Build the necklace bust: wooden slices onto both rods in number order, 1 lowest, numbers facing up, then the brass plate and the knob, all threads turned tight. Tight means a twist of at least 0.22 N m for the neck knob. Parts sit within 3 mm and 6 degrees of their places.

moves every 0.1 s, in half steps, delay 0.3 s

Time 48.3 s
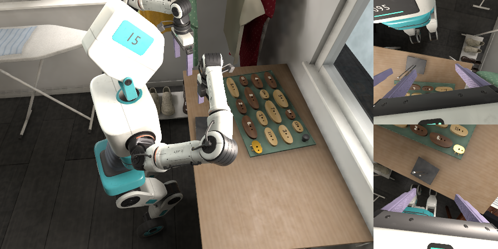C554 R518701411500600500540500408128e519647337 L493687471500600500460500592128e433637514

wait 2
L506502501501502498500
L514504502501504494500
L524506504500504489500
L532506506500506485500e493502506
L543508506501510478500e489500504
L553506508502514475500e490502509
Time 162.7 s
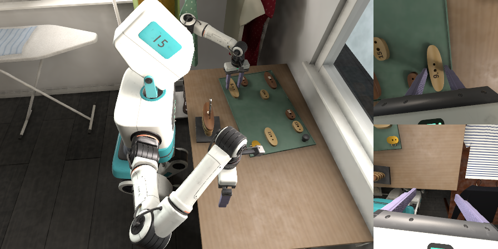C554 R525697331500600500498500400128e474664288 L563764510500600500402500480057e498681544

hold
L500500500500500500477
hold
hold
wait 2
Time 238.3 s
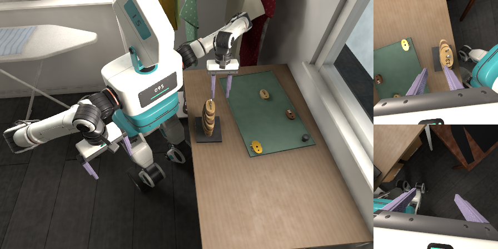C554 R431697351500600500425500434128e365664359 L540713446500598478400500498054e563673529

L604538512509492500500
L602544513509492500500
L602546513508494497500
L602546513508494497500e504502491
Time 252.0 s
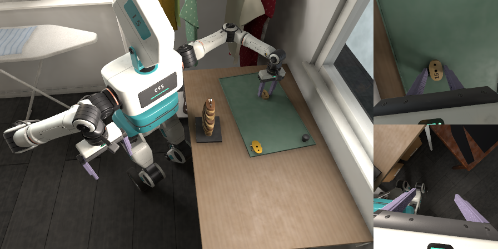C554 R431697351500600500425500434128e365664359 L608765495500600500402500480054e554697548

L500500500501500498475
hold
hold
hold
hold
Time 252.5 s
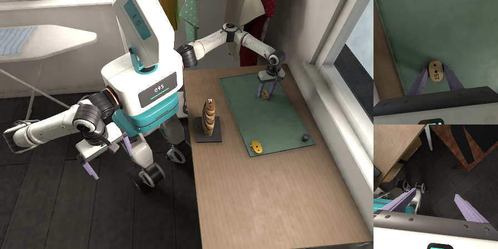C554 R431697351500600500425500434128e365664359 L608765495500600500402500480054e554697548

hold
L500496500
L500482500
L498464499
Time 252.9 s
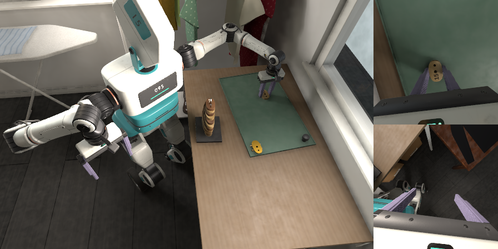C554 R431697351500600500425500434128e365664359 L608765495500600500402501480042e554697548

L491444491
L477432483
L458434466501504503500
L440446449501506503500
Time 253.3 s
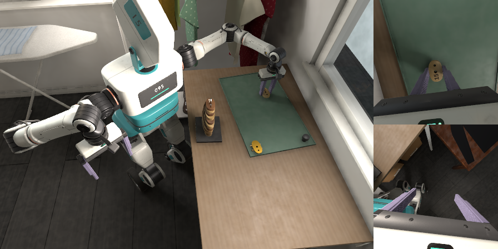C554 R431697351500600500425500434128e365664359 L606756494501600500402501480042e554697548

L430454440502506501500
L428458440500506500500
L428458440499506502500
L427458439
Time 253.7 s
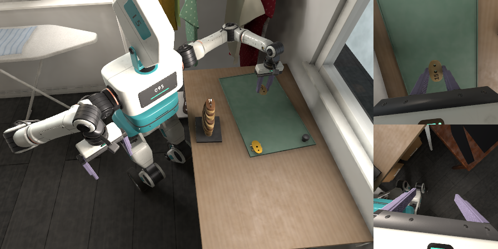C554 R431697351500600500425500434128e365664359 L595745485501600501401501483042e556695546

L427458439499504502500
L427460439499506502500
L427460439499506502500e521458457
L427458437499506502500e522452451
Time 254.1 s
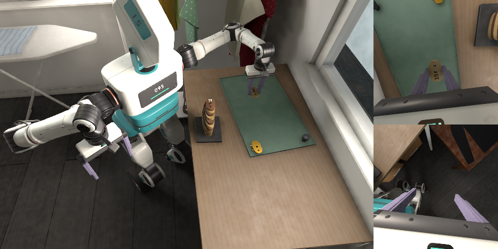C554 R431697351500600500425500434128e365664359 L579736472501600501401501487042e560691541

L429456438499506502500e520450445
L427460439499506502500
L428458440499506502500
L428456440499506502500
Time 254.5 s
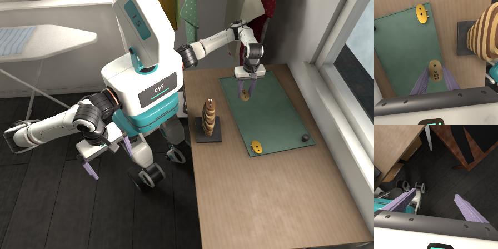C554 R431697351500600500425500434128e365664359 L562726457501600501400501492042e565681530

L429452444499504502500
L431448449499504502500
L438442462499504502500
L449442473
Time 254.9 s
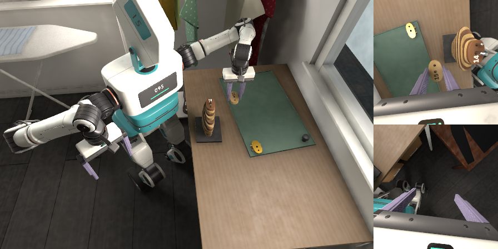C554 R431697351500600500425500434128e365664359 L548717446501600501400501495042e567670515

L463454486e486462476
L476468494
L488482497
hold
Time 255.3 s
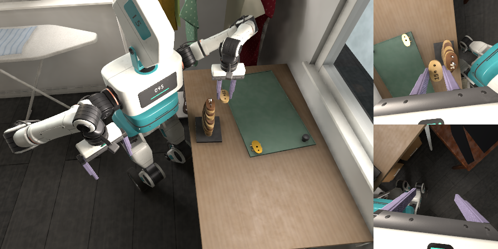C554 R431697351500600500425500434128e365664359 L536705439500600501400500497042e565660505

hold
hold
hold
hold
hold
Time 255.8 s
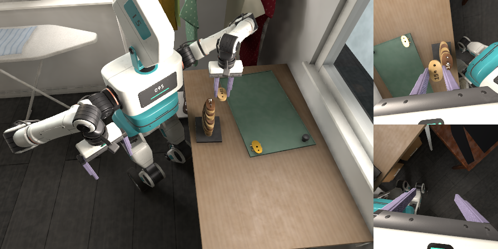C554 R431697351500600500425500434128e365664359 L535703439500600500400500497042e564658504

L488498497
L472498494
L457498489
L450498489
L460500491
L472506494
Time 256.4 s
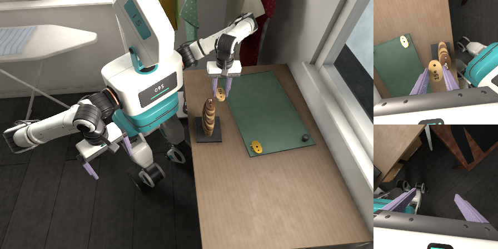C554 R431697351500600500425500434128e365664359 L530703438500600501400500497042e563656501

L486512496
L496514498
L500514500
L500512500
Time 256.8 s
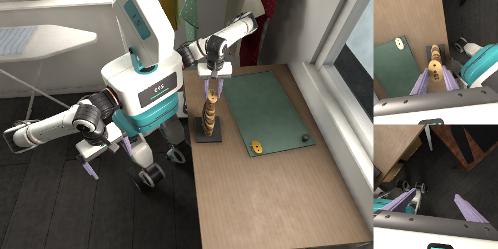C554 R431697351500600500425500434128e365664359 L523704436500600501400500497042e562654498

L500508500
hold
hold
hold
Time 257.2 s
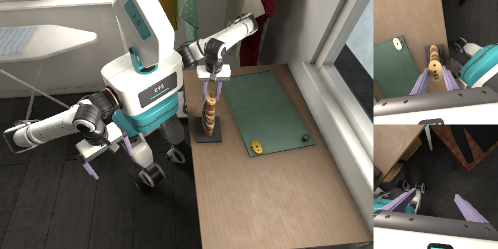C554 R431697351500600500425500434128e365664359 L523707436500600501400500497042e563655498

L500508500
L500518500
L500524500
L500522500
L500520500e500502504
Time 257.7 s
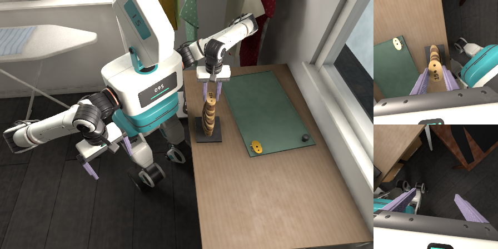C554 R431697351500600500425500434128e365664359 L523709436500600500400500497042e563656498

L500518500498500499513
L500510500
hold
hold
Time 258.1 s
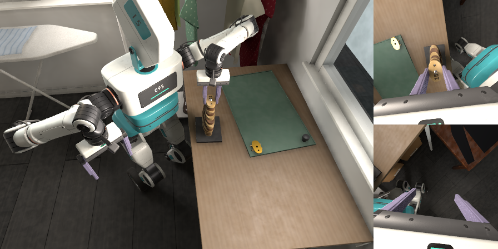C554 R431697351500600500425500434128e365664359 L523713436500600500400500497042e564657498

L500500500
hold
hold
hold
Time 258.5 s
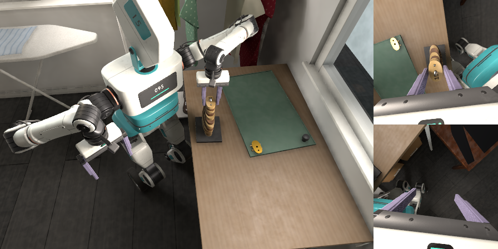C554 R431697351500600500425500434128e365664359 L523714436500600500400500497055e564657498

L501482503
L500462504
L499442497
L501438483
L508462449
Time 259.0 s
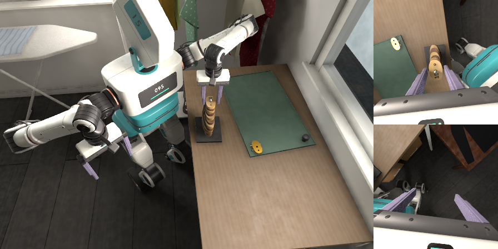C554 R431697351500600500425500434128e365664359 L523710437500600500400500497055e563656499

L519498419
L540532419502498501500e499506447
L561552442500494500500
L573564465498492499500
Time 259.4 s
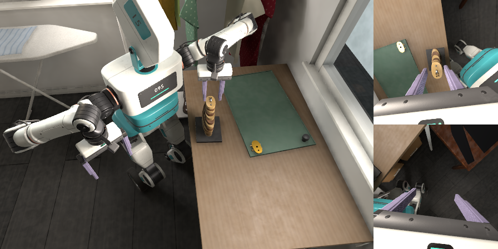C554 R431697351500600500425500434128e365664359 L525702426500600500400500497055e561653490

L579572476498492499500
L580574483498494499500
L580572483498494499500
L577572484498494499500
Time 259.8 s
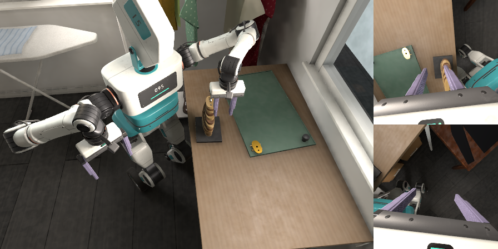C554 R431697351500600500425500434128e365664359 L540715417499600501400500492055e564659487

L577572484499492497500
L578570482499492497500
L578570482498494499497e510530493
L577572484498494499500e507526490
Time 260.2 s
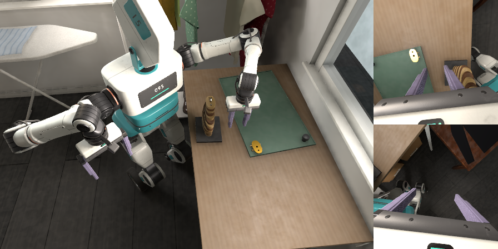C554 R431697351500600500425500434128e365664359 L557730414500600500401500487055e568668487

L573574484499494497500e507532485
L562574484499496497500
L549570483
L534554487498498499500
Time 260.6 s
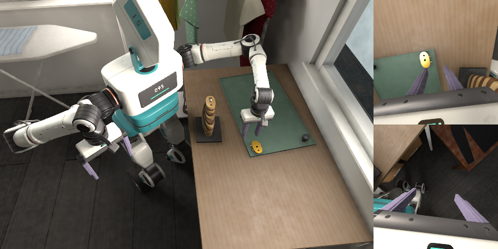C554 R431697351500600500425500434128e365664359 L575748410500600500402500482052e570675485

L521536492
L509518495
L502506496
hold
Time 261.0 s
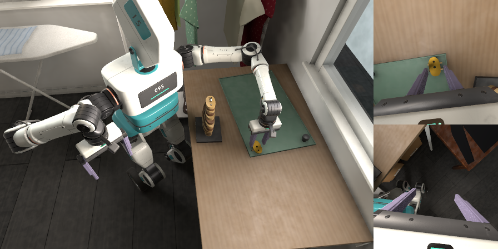C554 R431697351500600500425500434128e365664359 L581758407500600500402500481052e571682481

L500500500
hold
hold
hold
L500510500
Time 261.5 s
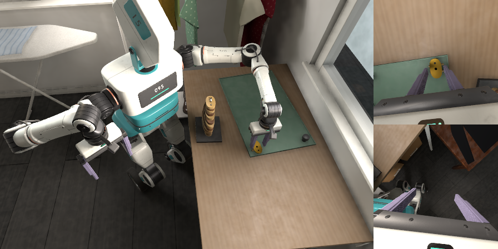C554 R431697351500600500425500434128e365664359 L582759407500600500402500481052e571682481

L500518500
L502520501502498501500
L502516501
L500510500500500500500
hold
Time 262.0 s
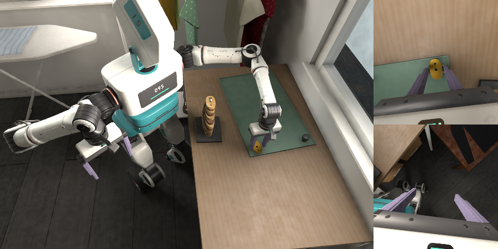C554 R431697351500600500425500434128e365664359 L582763407500600500402500480052e571683481

hold
L500500500500500500476
hold
hold
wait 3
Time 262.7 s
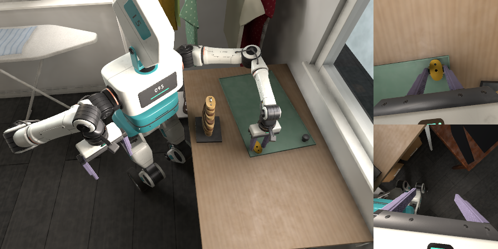C554 R431697351500600500425500434128e365664359 L582763407500600500402500480052e571684480

L500498500
L500482500
L497462501
L490436507
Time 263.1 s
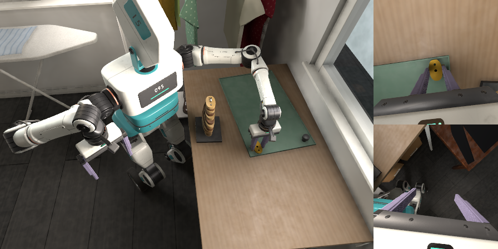C554 R431697351500600500425500434128e365664359 L582763407500600500402500480041e571684480

L481420513500502500500
L462416527500504500500
L445420539502506501500e496458544
L438424545502508501500
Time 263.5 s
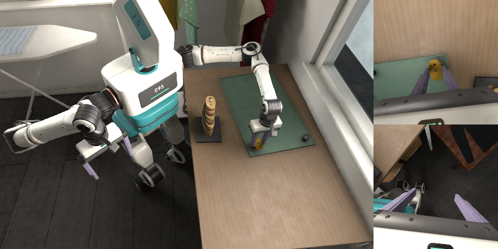C554 R431697351500600500425500434128e365664359 L580751409500600500402500481041e571679483

L436426546502508501500
L436428546502508501500
L435428548501506503500
L433426547501506503500
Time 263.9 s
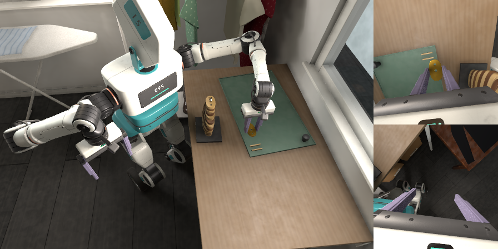C554 R431697351500600500425500434128e365664359 L567734417501600500401501486041e570671493

L433426547502508501500
L433426547502508501500e485466524
L436428546502508501500e482464520
L439434543501506503500e484470517
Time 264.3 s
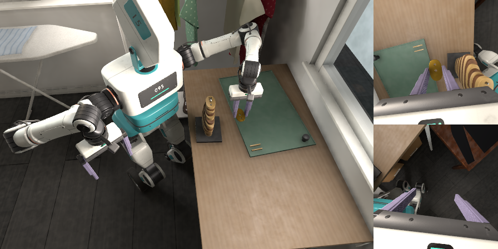C554 R431697351500600500425500434128e365664359 L551716429501600499400501492041e568665500

L444444536501506503500e486474511
L455468528
L467494516502502501500
L482504507
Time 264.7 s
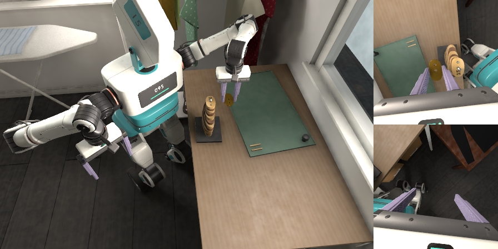C554 R431697351500600500425500434128e365664359 L539703438501600499400501497041e564659505

L493502501
hold
hold
hold
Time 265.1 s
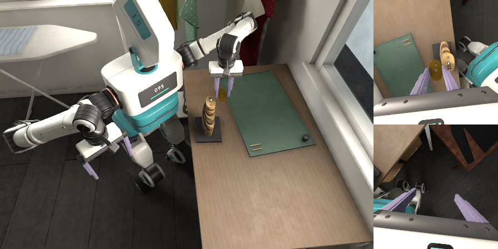C554 R431697351500600500425500434128e365664359 L535703439500600500400500497041e564658505

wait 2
L486498496
L470498493497500501500
L457496489494500499500
L453496488494500499500
L460498491496500500500
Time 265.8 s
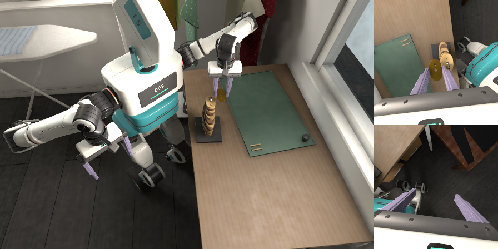C554 R431697351500600500425500434128e365664359 L532703438500600500400500497041e563657504

L472504494
L486510498
L495512498499500502500
L501514498
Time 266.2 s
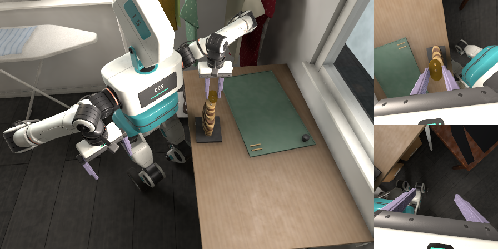C554 R431697351500600500425500434128e365664359 L524703436501600496400500497041e562654501

L502514501
hold
hold
hold
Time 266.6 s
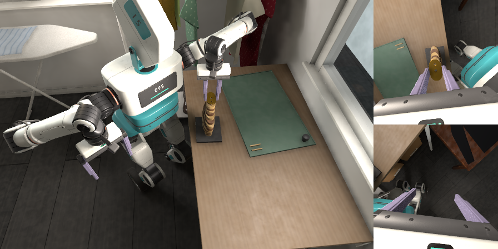C554 R431697351500600500425500434128e365664359 L523707436500600496400500497041e563655501

L500506500
L498514499
L500516500
L500514500500500500513
L500508500e497498503
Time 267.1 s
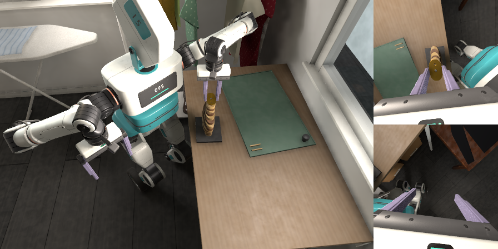C554 R431697351500600500425500434128e365664359 L523708436500600495400500497041e563656501

hold
hold
hold
hold
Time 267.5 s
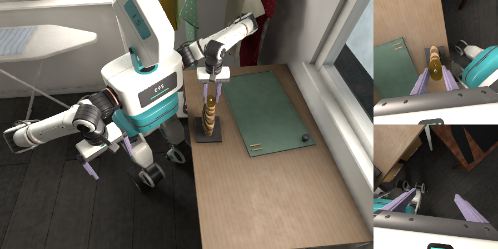C554 R431697351500600500425500434128e365664359 L523710436500600496400500497042e563656502

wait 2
L500484504
L502468510
L513456519500502500500
L530456531
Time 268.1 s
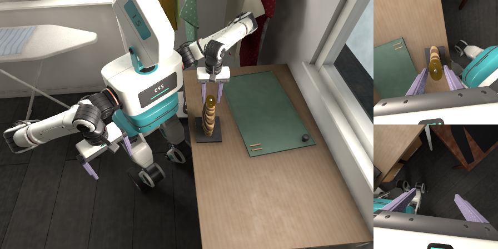C554 R431697351500600500425500434128e365664359 L523710436500600496400500497054e563656502

L553476543500504500500
L570500553503506499497
L577518558503506499500e509550568
L576528556501506498500
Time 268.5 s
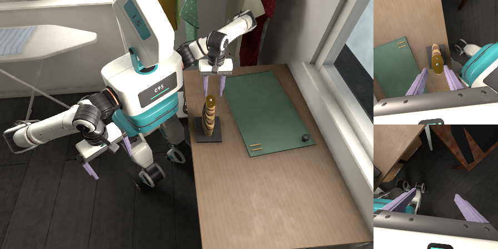C554 R431697351500600500425500434128e365664359 L530701443500600495400500499054e563658509

L572540554501506498500
L569546551503506499500
L561546545503504499496
L549542537503502499495
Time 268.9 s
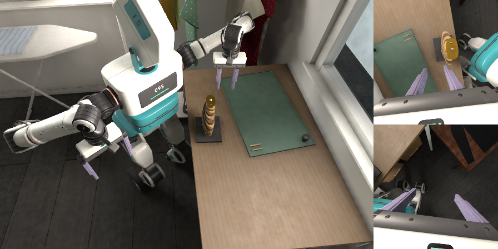C554 R431697351500600500425500434128e365664359 L544705454499600495400499503051e565671524

L534532526501502498500
L523520517501502498500
L512510508
hold
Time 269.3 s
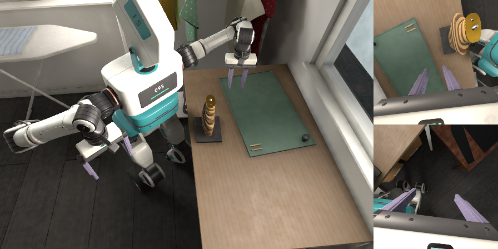C554 R431697351500600500425500434128e365664359 L556715463499600497400499506046e563681533

hold
hold
hold
B500500499
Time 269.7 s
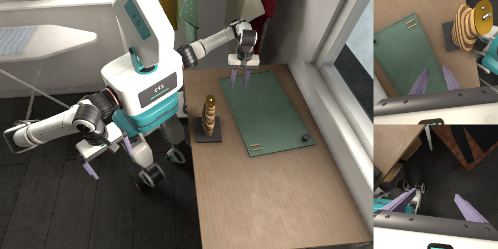C554 R431697351500600500425500434128e365664359 L558717464500600497400500507046e563682534

B500500492
B500500479
R498500499 B500500465
L499498497 B500500452
B500500441
R497500501 B500500433
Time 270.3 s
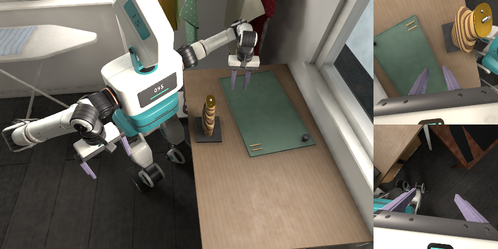C554 R424697352500600500421500439128e358664364 L558717457499600497401500513046e567682527

B500500429
L498500499 B500500427
B500500429
B500500434
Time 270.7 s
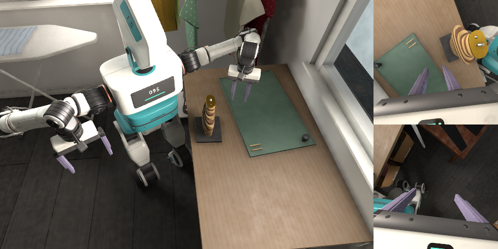C554 R402697358500600500410500455128e340664382 L554716435499600497405500532046e576682501

B500500443
L502500501 B500500453
B500500466
R503500499 B500500480
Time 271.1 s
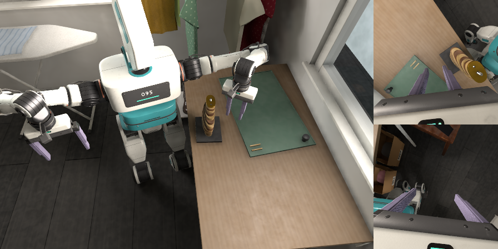C554 R382697367500600500404500472128e325665404 L546716415498600498412500548046e580681473

L502502501
R503500499 L501502503
L501500503
hold
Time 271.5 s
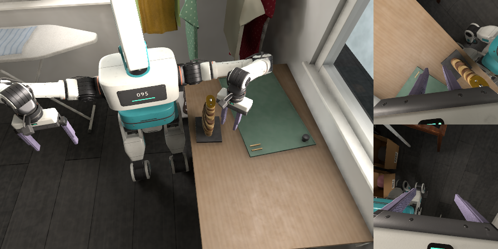C554 R374697372500600500402500481128e321664413 L541717406498600498417500556046e580682464

hold
hold
L518504495
L538510488500502500500
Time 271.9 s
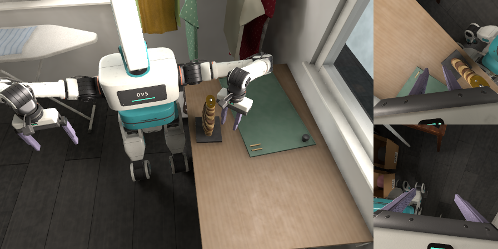C554 R374697372500600500402500481128e321664412 L541717407498600497417500556046e580682464

L563518482500504500500
L582522478501506498500
L595526473501506498500
L603528471501506498500
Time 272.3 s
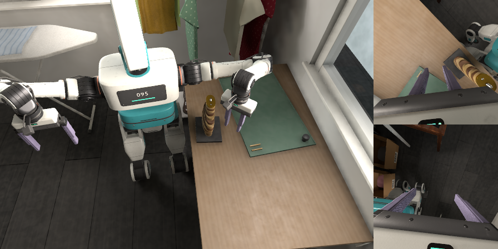C554 R374697372500600500402500481128e321664412 L549719404498600497418500557046e581684466

L605528475501508498500
L606528479501508498500
L607530486499506497500
L608530498499506497500
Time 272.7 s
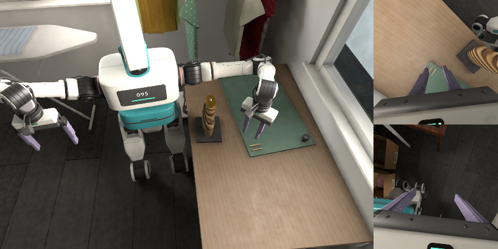C554 R374697372500600500402500481128e321664412 L571724398498600499421499561046e581687467

L608528509499508497500
L606528517500508496500
L604528527500506496500
L602528537499506497500
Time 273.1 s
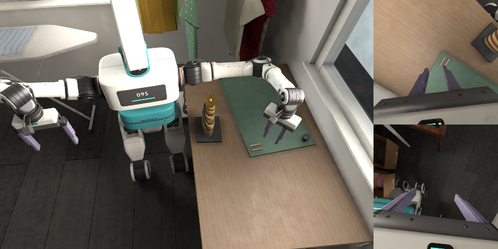C554 R374697372500600500402500481128e321664412 L597731398498600499425499566046e581689468

L599528544499508497500
L597528548502508496500
L596530549502506496500
L593534546499506497500e499492487
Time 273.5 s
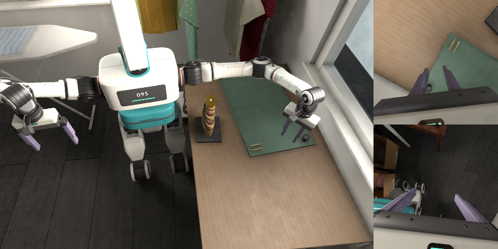C554 R374697372500600500402500481128e321664412 L616737405498600499428499569046e581690469

L584544537e501492478
L572550525500504496500e499492469
L550546516e501498468
L532532506e501502474
